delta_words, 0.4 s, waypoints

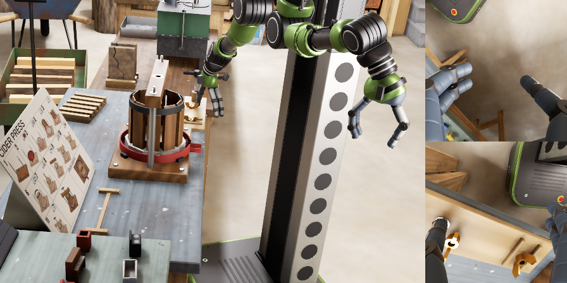R 56 868 2031, 7 99 -10, 53 -12 -84, 126, tips 0 -75 146, 12 74 146, -12 74 146. L 414 545 1188, 0 100 0, 84 0 -54, 63, tips 0 41 145, 12 -39 146, -12 -39 146. Base. Camera 905, 4 44 90, 100 -8 0

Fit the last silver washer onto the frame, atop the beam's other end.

R right 16 down 1 near 10 tipaway 0t500502501i500500500m500500500 L open 1t500500500i500500500m500500500 B500500500
